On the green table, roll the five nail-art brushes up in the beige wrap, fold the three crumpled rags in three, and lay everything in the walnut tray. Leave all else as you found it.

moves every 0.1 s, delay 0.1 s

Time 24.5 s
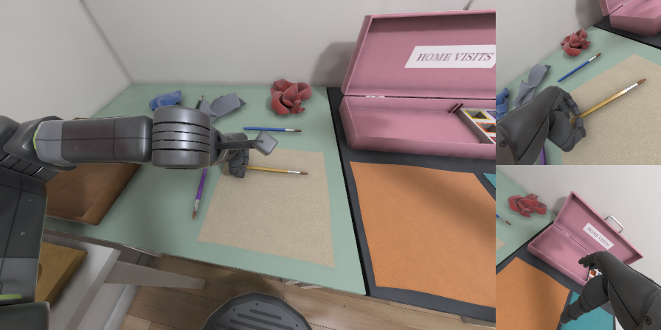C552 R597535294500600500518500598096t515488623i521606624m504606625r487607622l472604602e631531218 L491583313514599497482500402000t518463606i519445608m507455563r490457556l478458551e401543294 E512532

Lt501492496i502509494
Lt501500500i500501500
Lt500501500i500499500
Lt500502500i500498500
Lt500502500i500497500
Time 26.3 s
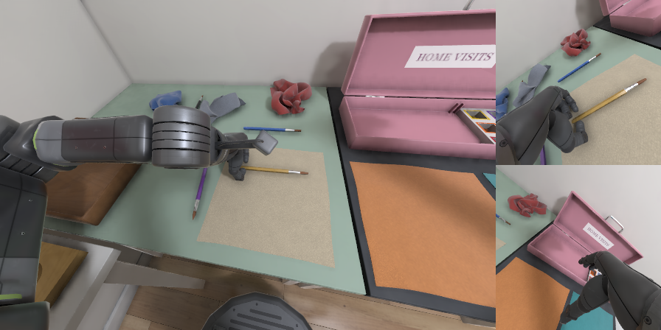C552 R597535294500600500518500598096t515488623i521606624m504606625r487607622l472604602e631531218 L491582314513599497482500402010t518471606i517435608m507457574r490459565l478461559e401542294 E512532

L509472516501500503500r500501501l501500500e514483506
L512478522500499503500e518488508
L513484527500499503500e519490508
L514488529501499502500
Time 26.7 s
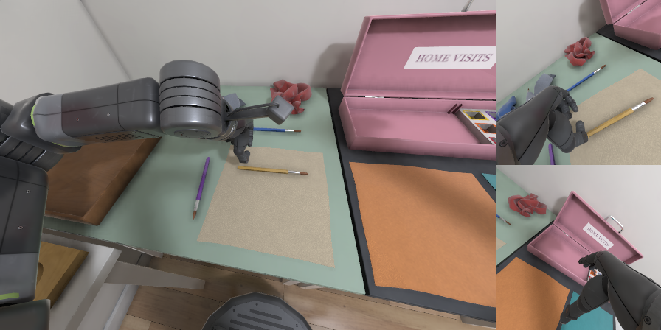C552 R597536295500600500518500598096t515488623i521606624m504606625r487607622l472604602e631531218 L496574322509600498483499402010t518471606i517435608m507457574r490460566l479461560e408536297 E512532

L515492531501500502500
L515496531501499503500
L515500531501499503500
L514504531501499503500
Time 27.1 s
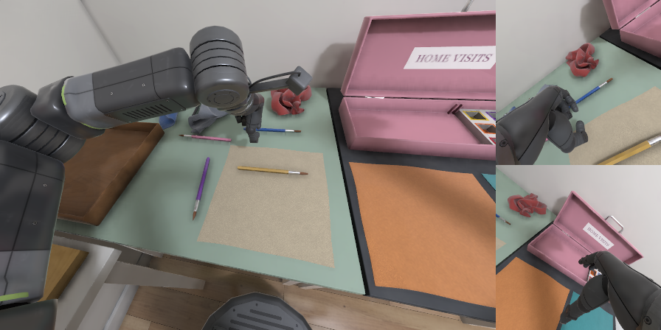C552 R597536295500600500518500598096t515488623i521606624m504606625r487607622l472604602e631531218 L501572333506600498483499401010t518471606i517435608m507457574r490460566l479461560e414535300 E512532

L514508529501500502500
L513512528501499502500
L511520523502499502500e520508506
L507524517502499503500e515508504
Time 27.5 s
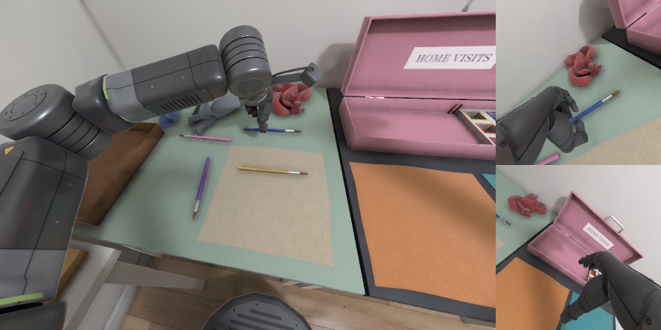C552 R597536294500600500518500598096t515488623i521606624m504606625r487607622l472604602e631531218 L506576345502600499484499401010t518471606i517435608m507457574r490460566l479461560e423537303 E512532

L504518508
hold
hold
hold
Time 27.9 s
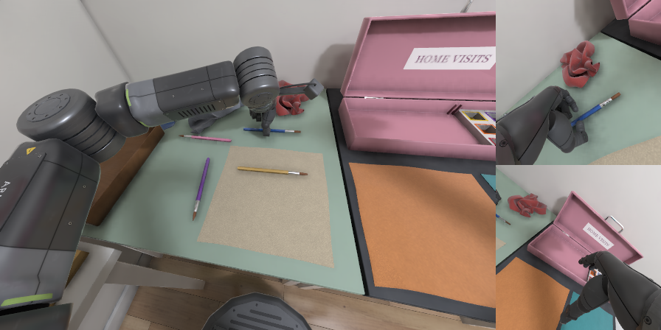C552 R596536295500600500518500598096t515488623i521606624m504606625r487607622l472604602e631531218 L508582349500600500485500401010t518471606i517435608m507457574r490460566l479461560e427539304 E512532

hold
L499502500
L499506500
L498508499
L498508499
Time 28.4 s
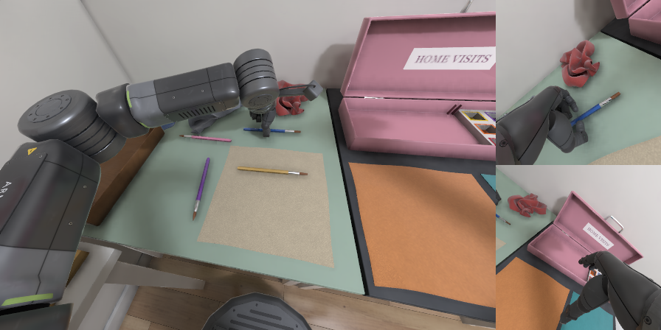C552 R597536295500600500518500598096t515488623i521606624m504606625r487607622l472604602e631531218 L508584349500600500485500401010t518471606i517435608m507457574r490460566l479461560e427540304 E512532

L499504499
hold
hold
Lt500495500i501505500
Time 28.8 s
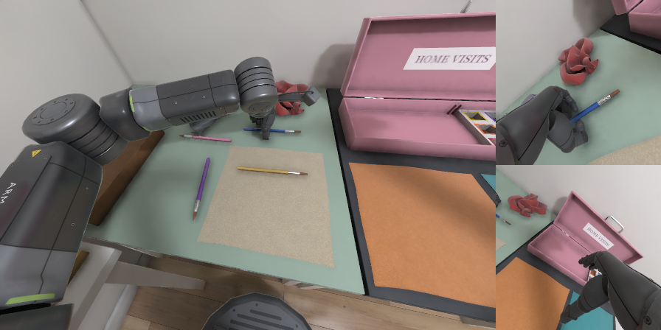C552 R597536295500600500518500598096t515488623i521606624m504606625r487607622l472604602e631531218 L508585349500600501485501401010t518471606i518435608m507457574r490460566l479461560e427541304 E512532

hold
hold
Li500504500
Lt500499500i500504500
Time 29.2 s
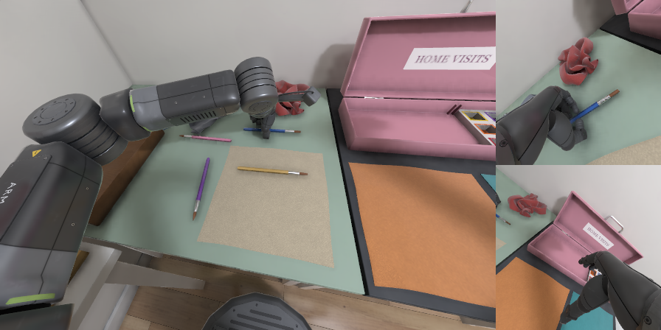C552 R597536295500600500518500598096t515488623i521606624m504606625r487607622l472604602e631531218 L508585349500600500485500401002t518466606i518440607m507457574r490460566l479461560e427541304 E512532

Lt500499500i500504500
Lt500498500i501504501
Lt500500499i500501499
Lt500498498i500503498m500500499r500500498l500500499
Lt500496498i500504498m500500498l500500498
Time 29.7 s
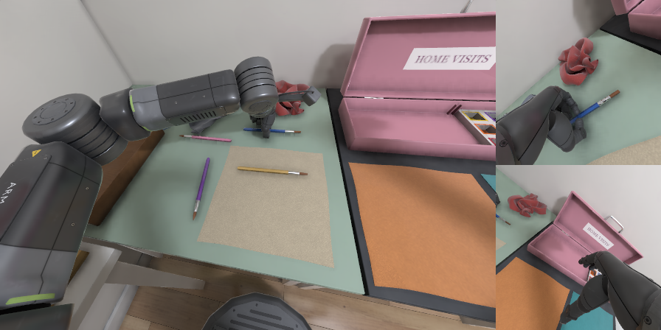C552 R597536295500600500518500598096t515488623i521606624m504606625r487607622l472604602e631531218 L508585349500600500485500401000t517465606i519443607m507457574r490460566l479461560e427541304 E512532

Lm500500497r500500497l500500497
Lr500499498
Lm500500498r500499498
hold
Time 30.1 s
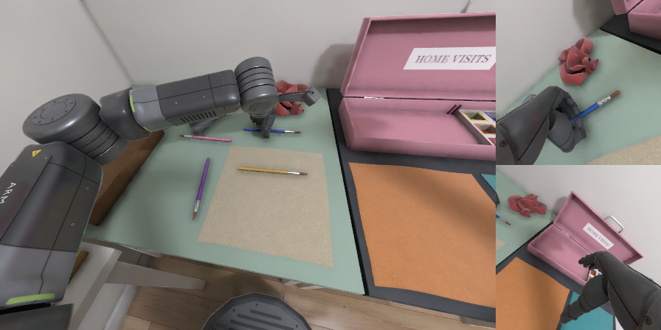C552 R597536295500600500518500598096t515488623i521606624m504606625r487607622l472604602e631531218 L508585349500600500485500401000t517465606i519444607m507457571r490459563l479460557e427541304 E512532

Ll500500499
hold
L499496499
L499492499
L499488500
L499488500t501496498i501504498m500499499
L499488500t501495498i501505498r500500499
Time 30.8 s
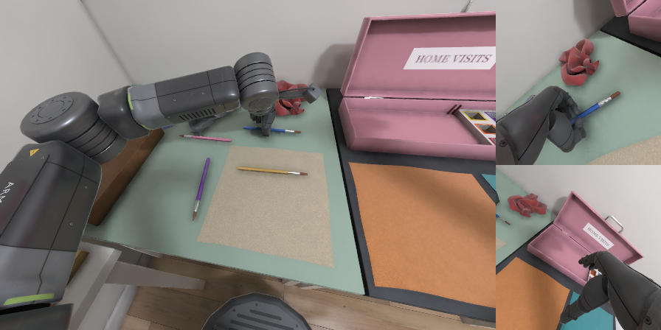C552 R596536295500600500518500598096t515488623i521606624m504606625r487607622l472604602e631531218 L508583348500600500485500401000t517464606i519444608m507457570r490459562l479460556e427540304 E512532

L499488497i501505497m500500498r499499498l500499499
L498485488t501494498i501506497
L497484477500501500500t501493497i501507496m500500498r500499498l500499498e494490498
L496486468e492490497
